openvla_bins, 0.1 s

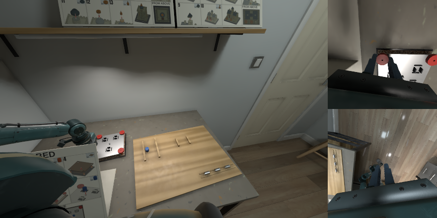R 526 251 177, 1 82 58, 65 43 -62, 12. L -379 250 586, -1 82 57, -5 -57 82, 32. Base. Camera 588, 0 -82 -58

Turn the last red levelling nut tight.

128 128 128 128 128 128 28 128 128 128 126 160 151 51 128 128 128
